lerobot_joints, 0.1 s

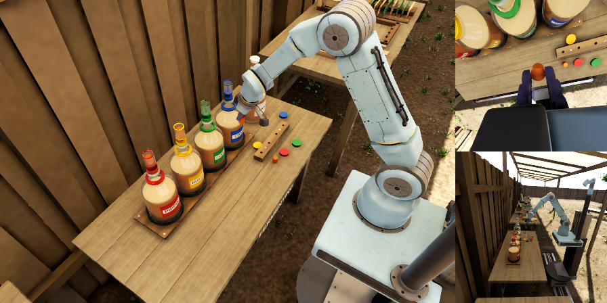R joints 1 31 -5 112 4 20 -14, 593 -43 315, 34 -2 -94, -7 -100 0, 21. Torso joints 592. Base. Camera 146 667 1050, 39 -55 -74, -83 -56 -3
{"j1.pos": 1.3, "j2.pos": 31.3, "j3.pos": -4.7, "j4.pos": 111.6, "j5.pos": 4.1, "j6.pos": 20.3, "j7.pos": -14.2, "grip.pos": 29, "t1.pos": 591.7, "forward.pos": 0.0, "left.pos": 0.0, "turn_left.pos": 0.0}

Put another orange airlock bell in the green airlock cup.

{"j1.pos": -1.1, "j2.pos": 32.6, "j3.pos": -6.3, "j4.pos": 101.4, "j5.pos": 0.4, "j6.pos": 30.7, "j7.pos": -15.2, "grip.pos": 21, "t1.pos": 591.7, "forward.pos": 0.0, "left.pos": 0.1, "turn_left.pos": 0.0}
